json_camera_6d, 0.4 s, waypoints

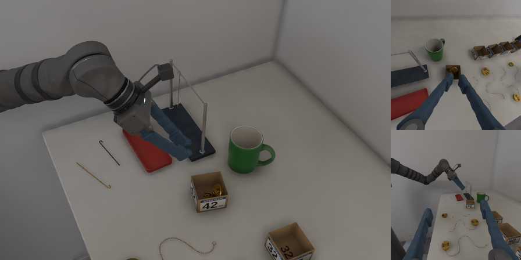R 60 283 581, -35 -60 72, 93 -31 20, 124. L -27 37 893, 62 57 54, 4 66 -75, 15. Camera 838, 4 -70 -72
{"right": {"position": [0.060, 0.283, 0.581], "rotation": [-0.101, -0.737, -0.668, 0.930, -0.308, 0.200], "gripper": 0.124}, "left": {"position": [-0.027, 0.037, 0.893], "rotation": [0.786, -0.483, -0.386, 0.041, 0.664, -0.747], "gripper": 0.015}}

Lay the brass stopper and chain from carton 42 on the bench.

{"right": {"position": [0.060, 0.284, 0.580], "rotation": [-0.100, -0.736, -0.669, 0.930, -0.308, 0.199], "gripper": 0.124}, "left": {"position": [0.015, 0.101, 0.950], "rotation": [0.898, -0.418, -0.134, 0.204, 0.667, -0.716], "gripper": 0.015}}
